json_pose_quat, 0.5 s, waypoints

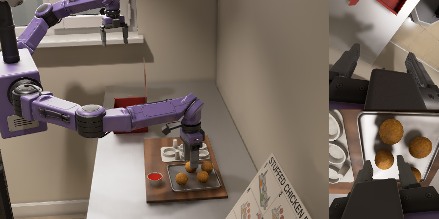R 569 -501 63, 0 0 -100, -6 -100 0, 50. L 521 210 327, 0 0 -100, -100 -7 0, 94. Base. Camera -20 -1754 880, 34 85 -41, 92 -38 -3
{"right": {"position": [0.569, -0.501, 0.063], "rotation": [0.001, -1.000, 0.031, 0.001], "gripper": 0.050}, "left": {"position": [0.521, 0.210, 0.327], "rotation": [0.001, -0.733, 0.681, -0.002], "gripper": 0.094}, "base": [0.000, 0.000, 0.000]}

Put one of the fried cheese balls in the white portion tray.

{"right": {"position": [0.569, -0.501, 0.040], "rotation": [0.001, -1.000, 0.030, 0.002], "gripper": 0.044}}
